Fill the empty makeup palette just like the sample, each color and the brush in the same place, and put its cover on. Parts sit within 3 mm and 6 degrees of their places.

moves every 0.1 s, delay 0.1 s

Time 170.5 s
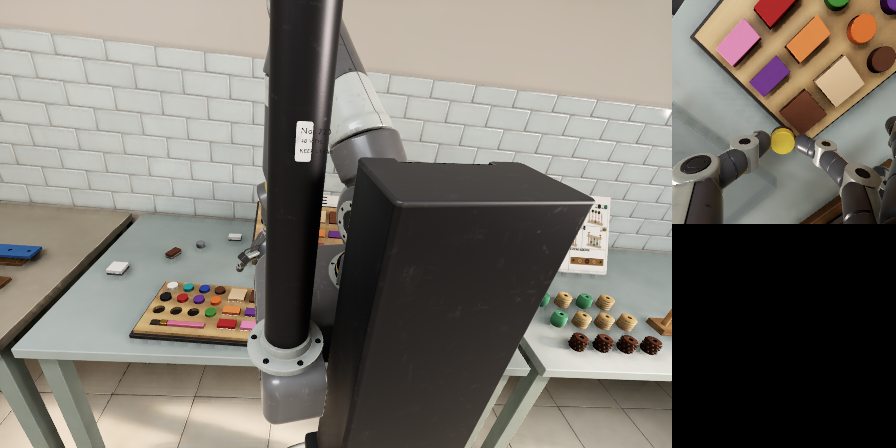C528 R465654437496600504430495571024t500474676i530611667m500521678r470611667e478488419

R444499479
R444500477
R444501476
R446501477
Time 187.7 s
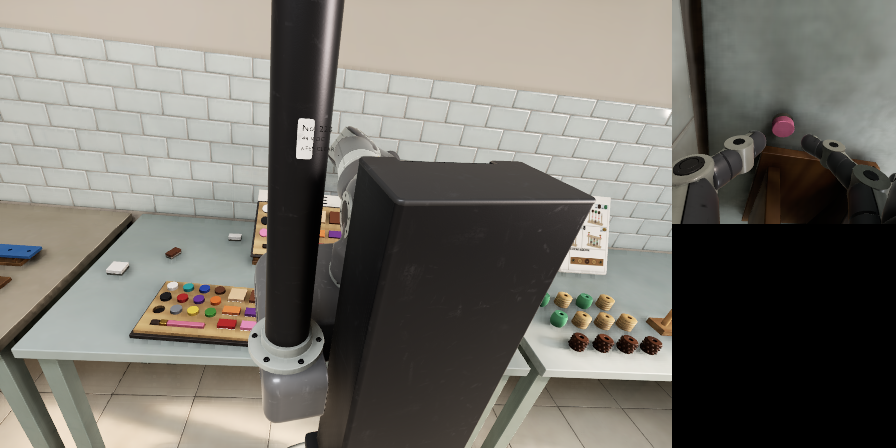C528 R535660537472595487527494404038t500468676i530625657m500529678r470625657e516561461

hold
hold
R501504500
R501509499
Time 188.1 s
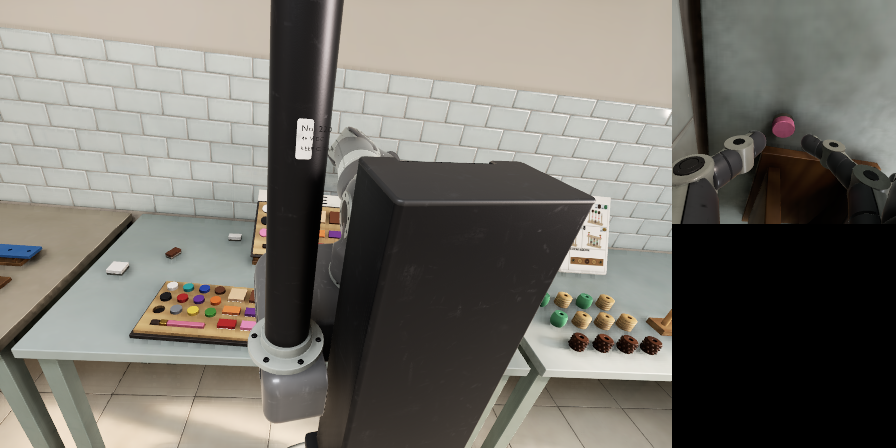C528 R535660537472595487527495404038t500468676i530625657m500529678r470625657e516561461

R501511499
R500510500t500503500m500496500
R500507500t500504500m500495500
R500504500t500504500
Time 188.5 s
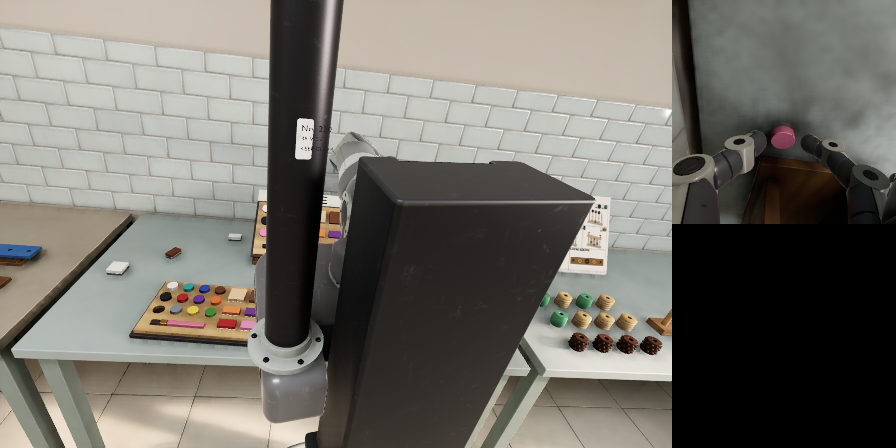C528 R536665537472595486527494404033t500470675i530625657m500527678r470625657e518564461

R500502500t500504500m500495500
Rt500504500m500495500
R500501500t500504500m500495500
Rt500504500m500499500
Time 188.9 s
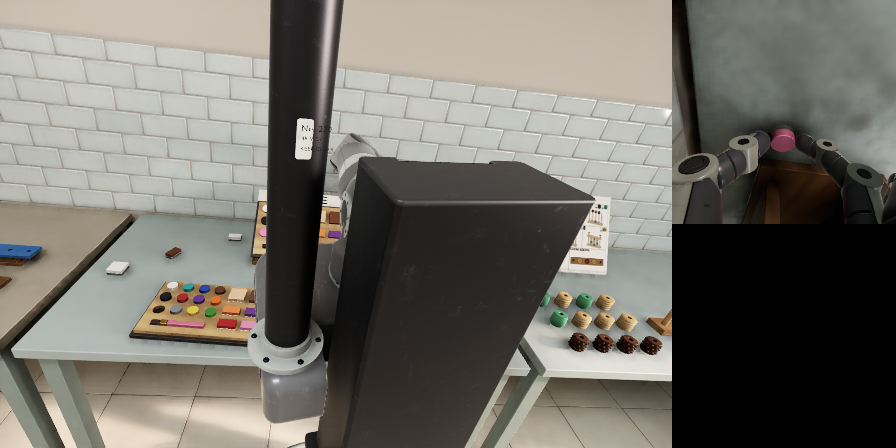C528 R536665537472595487527495404025t500474676i530625657m500522678r470625657e518565461

Rt500501500i500498502m500496499r500498502
Rt500501499i500494505r500495504
R500501498500500500500t500502499i500493506m500494498r500494505
R504499492t500503499i500494505r500495504
R508496483i500494505m500496499r500493505
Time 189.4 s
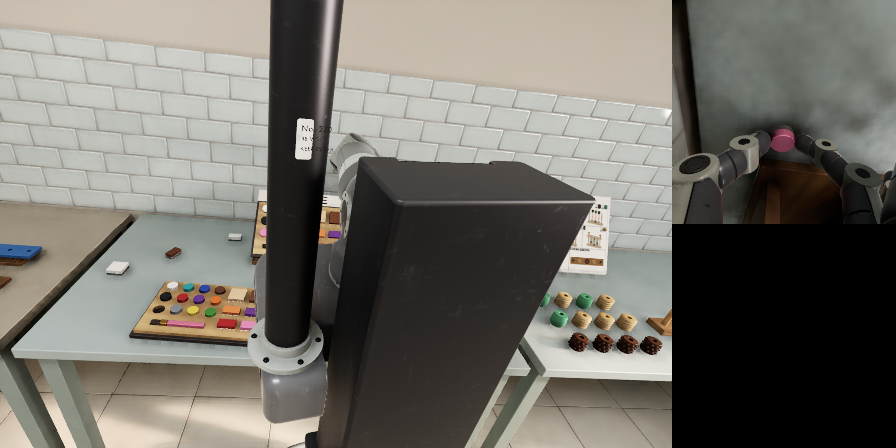C528 R536665536471595487527495404024t500473675i530619662m500521678r470620661e516563461

R514492472r500493505
R518489463e476475498
R519480461i500500499r500496503
R517467465
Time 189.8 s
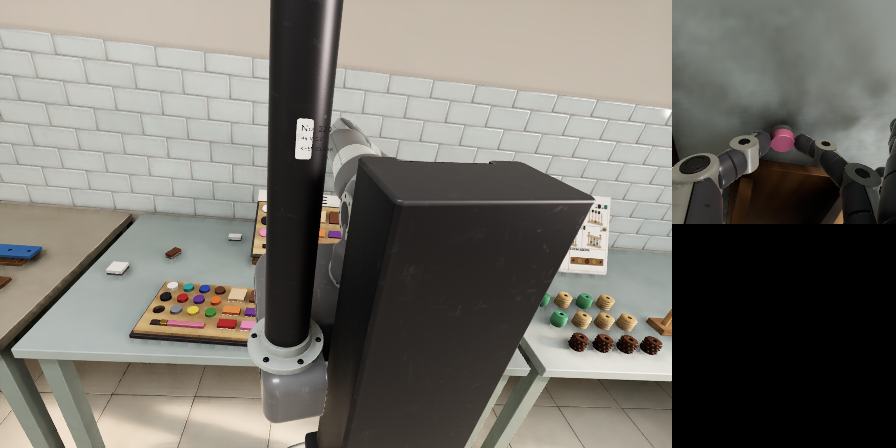C528 R542661523471595488527496404024t500474675i530614666m500521678r470613666e506551460

R508453472499499500500i500499500
R496444482499498500500i500496502
R482443486498496500500
R470449481498494500500e470461480
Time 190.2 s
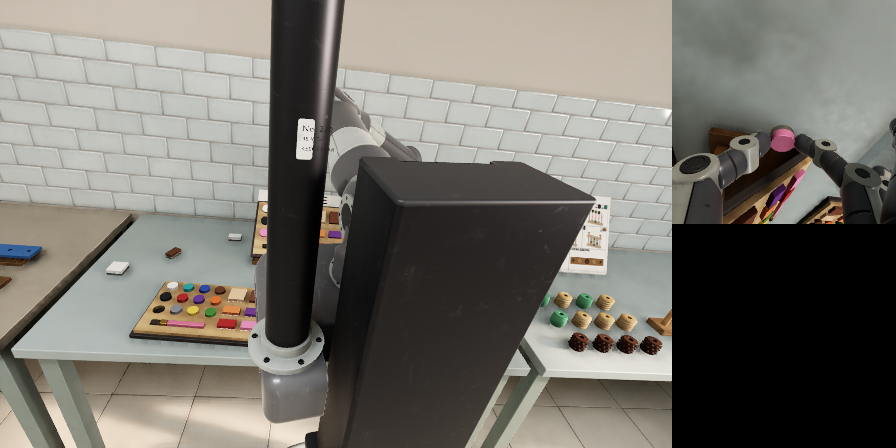C528 R543641512471595488528497404024t500474675i530612666m500521678r470611668e498531456

R459463474498493500500
R450479469498492500500
R447491467499492500500
R446497466499491500500
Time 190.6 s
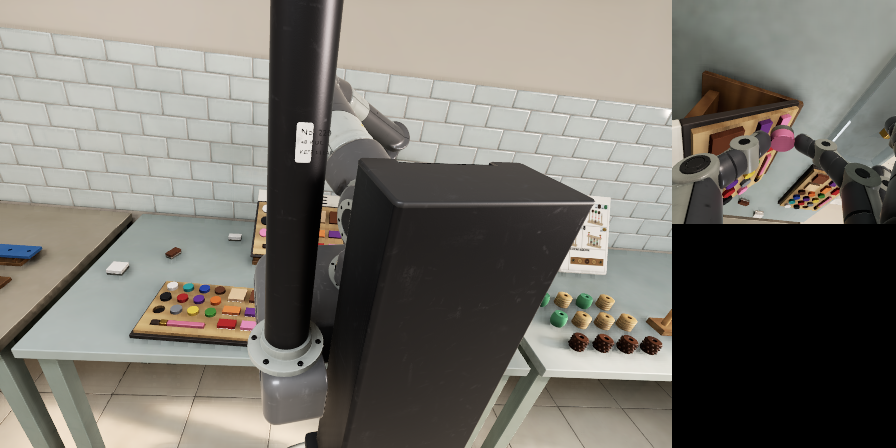C528 R525627500473595485538496408024t500474675i530610667m500521678r470611668e480518443

R445499465499491500500
R446499466499491500500e462489465
R446499466499491500500
R446500465499491500500
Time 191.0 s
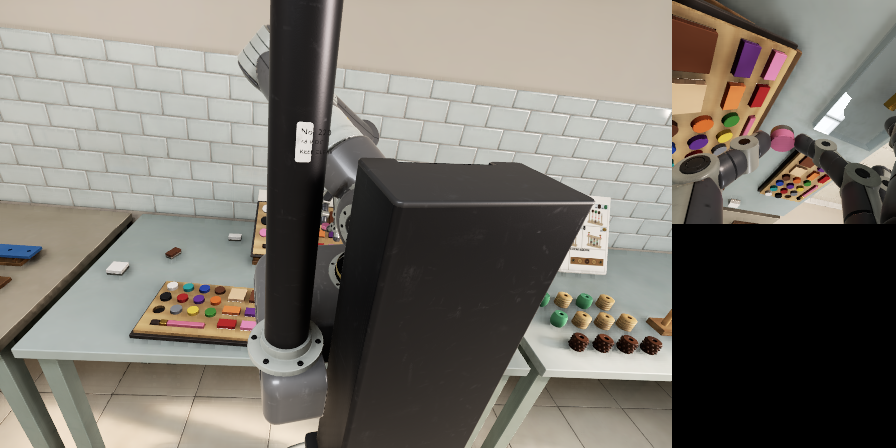C528 R501627485476595482550496413024t500474675i530610667m500521678r470611668e463512428

R446500465499492500500
R446500465499492500500
R446499465499491501500
R447500465499491501500e478495459
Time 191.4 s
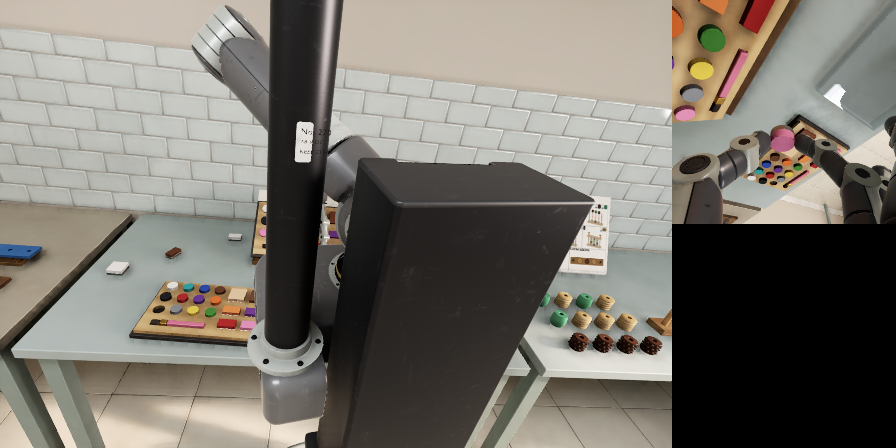C528 R477627469478595478560495420024t500474675i530610667m500521678r470611668e451507409

R447499466499492500500
R446500465499492500500
R446500465500491500500
R447500465500491500500
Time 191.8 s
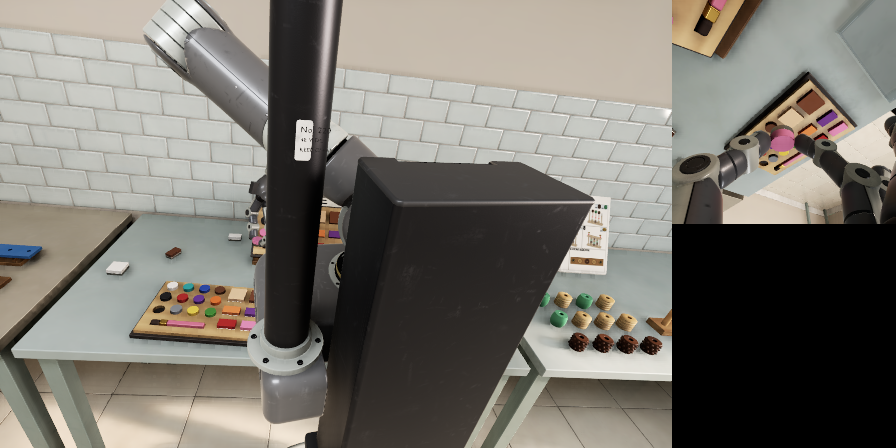C528 R453627454482595475570495429024t500474675i530610667m500521678r470611668e443506390

R446499465499492501500
R446500465499492501500e492503464
R447501466500492501500e492506465
R447503465500491501500e493507469
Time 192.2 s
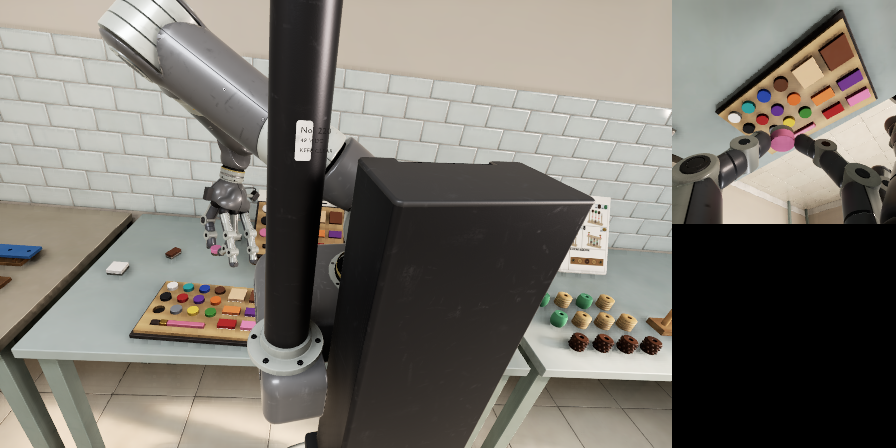C528 R429627439485595473579495438024t500474675i530610667m500521678r470611668e439507374

R449511466500492500500e491513474
R454525470500493500500e488523480
R463539476500494501500e485531489
R476550485500496501500e485535497
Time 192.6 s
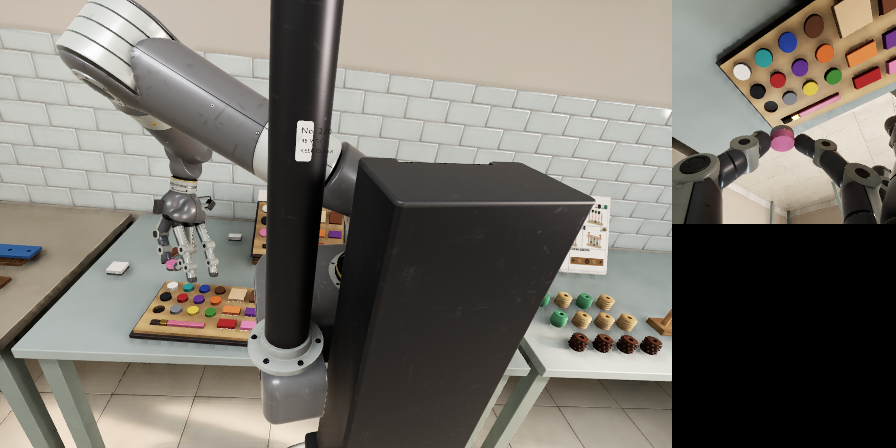C528 R408635425489595471586494448024t500474675i530610667m500521678r470611668e434516365

R487549492e487535503
R495540497500500501500e491528504
R499526499e494519503
R501514501
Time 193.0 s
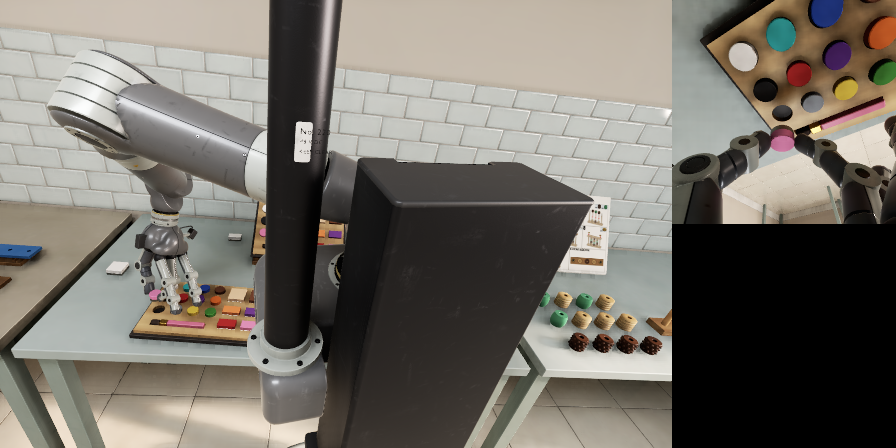C528 R402654421490595470587494451024t500474675i530610667m500521678r470611668e430529366

R501507501
hold
hold
hold
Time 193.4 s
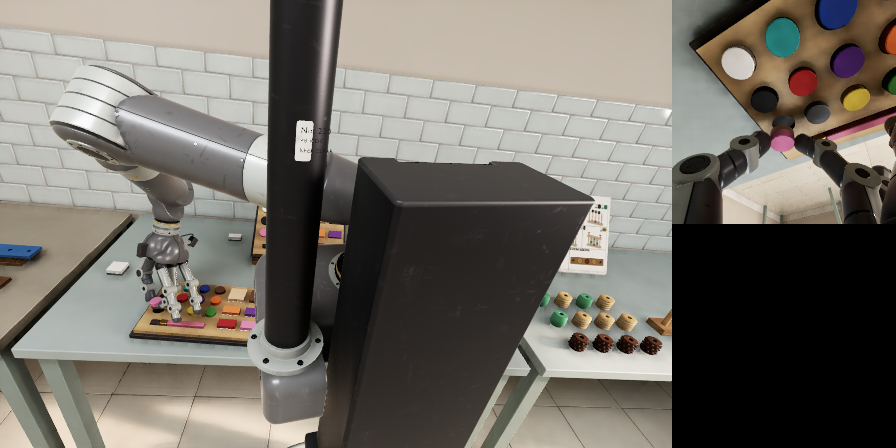C528 R402657421489595471587495451024t500474675i530610667m500521678r470611668e429530366

hold
R501503500
R502506500
R502508500
R501507500
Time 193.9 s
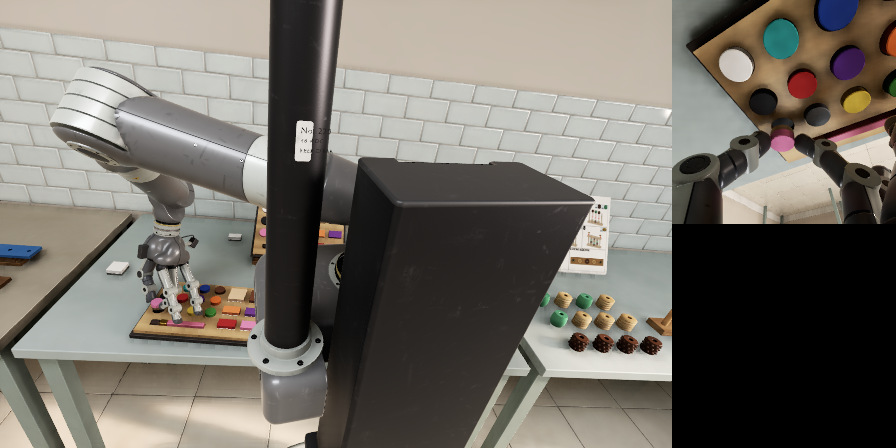C528 R403658421489595471587495451024t500474675i530610667m500521678r470611668e429532367

R500504500
R500502500
hold
hold
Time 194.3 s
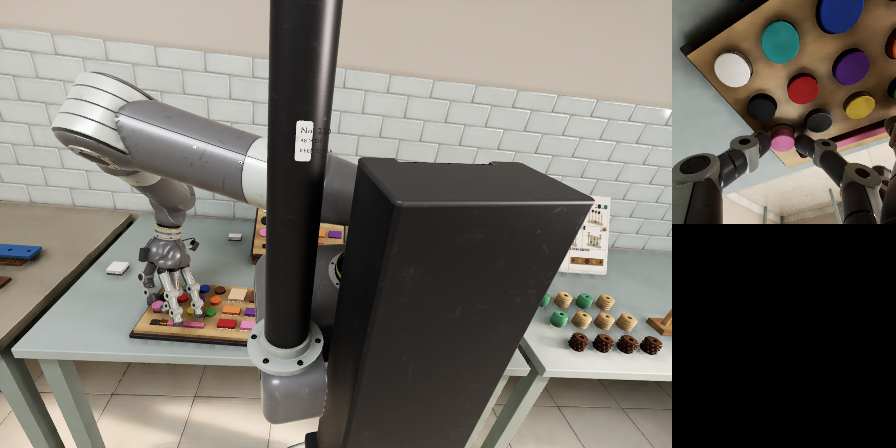C528 R402660421489595471587495450024t500474675i530610667m500521678r470611668e429532367

R500502500
Rt500502500m500496499
Rt500501500m500499499
Rt500499500m500501500
Rt500497500m500502500
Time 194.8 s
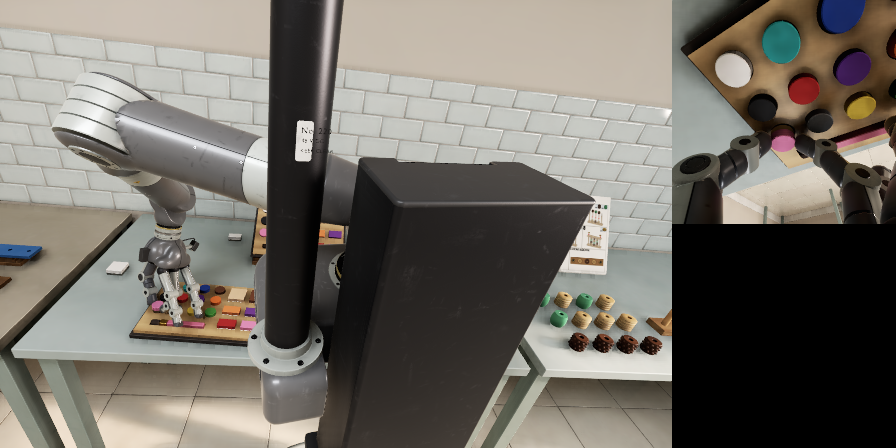C528 R402660421488595471587495450025t500474675i530610667m500522678r470611668e429532367

R500501499t500495500m500503500
Rt500494501m500503500
R500501500
Rt500495501
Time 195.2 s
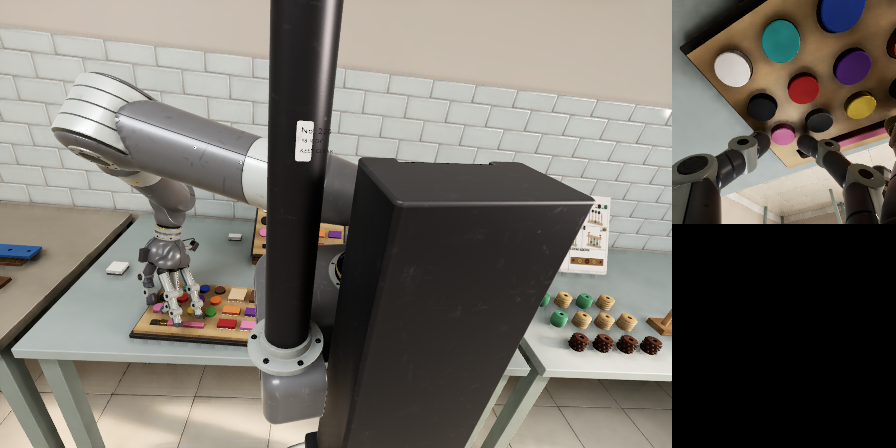C528 R402660421488595471587495450031t500472675i530610667m500526678r470611668e429532367

Rt500495501
Rt500494501
hold
Rt500495501
Rt500495501
R500500500t500500501i500515490m500497499r500514489
R502495500t500503501m500497500
R508489501500501500500
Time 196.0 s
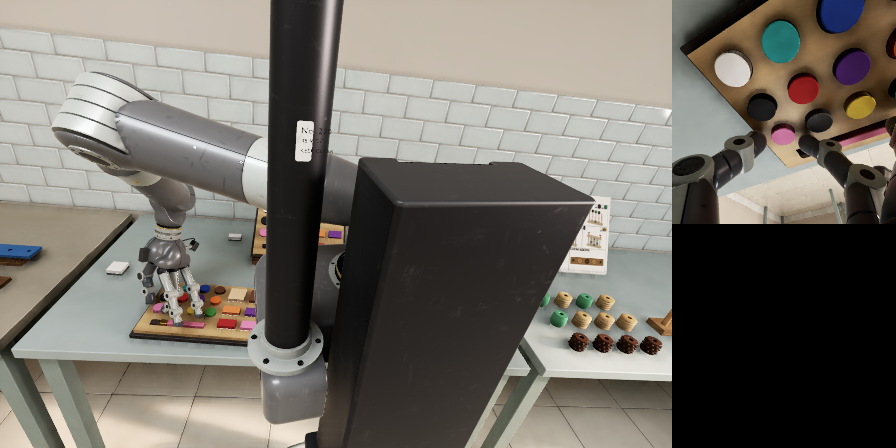C528 R402660421489595471587495451033t500468676i530619662m500525678r470617663e429532367

R527490503500506500500t500505500m500499500
R548494505500511500500t500502500i500501499m500497499r500501499
R559497507500513500500t500503499i500498501m500495498r500495504e504487507
R561498507499513500500t500502500i500502498m500501500r500501500e503490510
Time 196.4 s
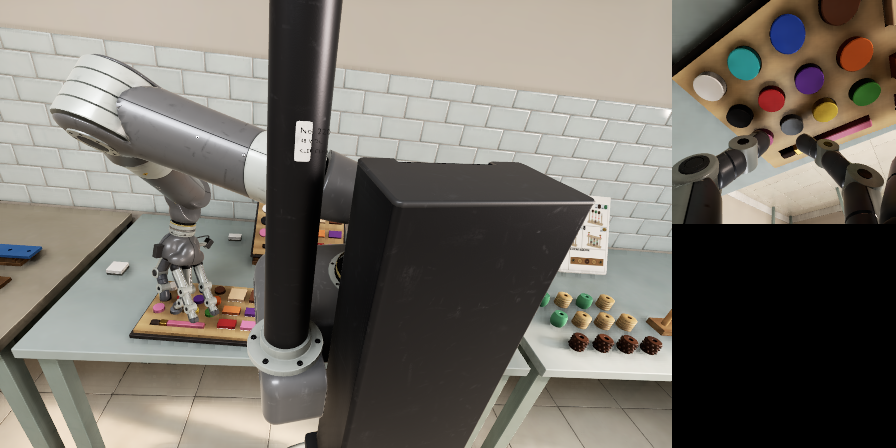C528 R417656423485595473581496441026t500473676i530623659m500522678r470624658e431525368

R562498506499513499500i500504496m500502501
R562498506500514499500i500503497
R562498507500514500500i500505496
R562498507499513500500i500503497e504497530
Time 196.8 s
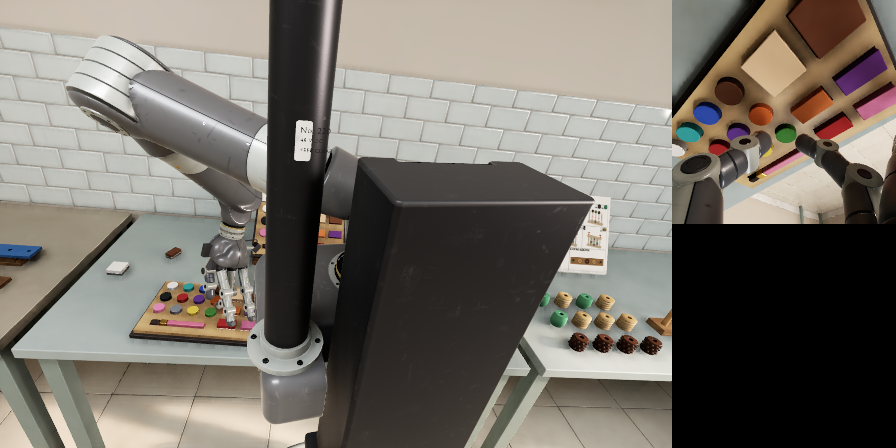C528 R444655426479595476566496425026t500474676i530620661m500523678r470624657e433521377

R562498506499513499500e505502533
R562498506500513499500i500505496e508503538
R562498507500514499500i500503497e511503544
R562498507499514499500i500504496e515505550
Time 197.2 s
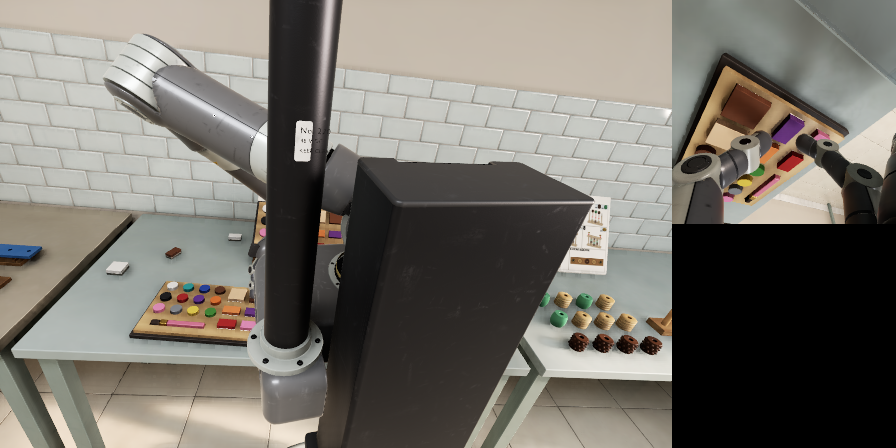C528 R472654428475595481550496413026t500474676i530623659m500523678r470624657e437522395

R562498506499514500500e519507554
R562498506500513500500i500501499
R562498506500513499500
R562498507500514499500
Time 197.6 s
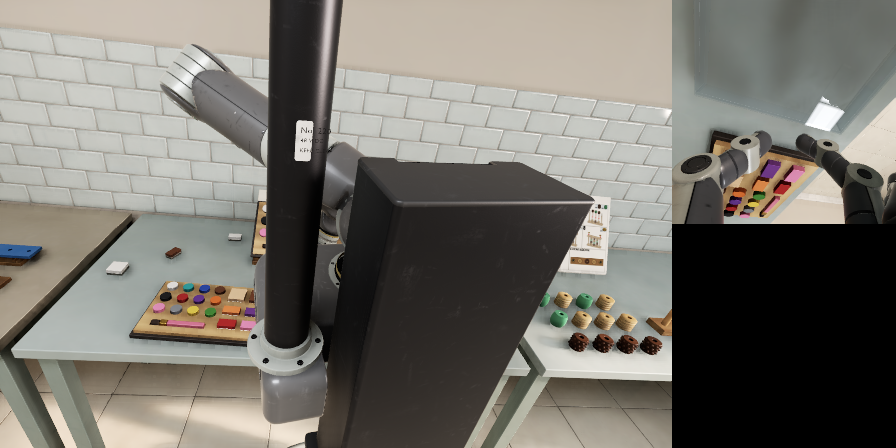C528 R499653431471595486530495405026t500474676i530625657m500523678r470624657e449525420

R559498507500513500500
R556498505499512499500e542510545
R546498504500510499500e535510533
R533499503500507499500
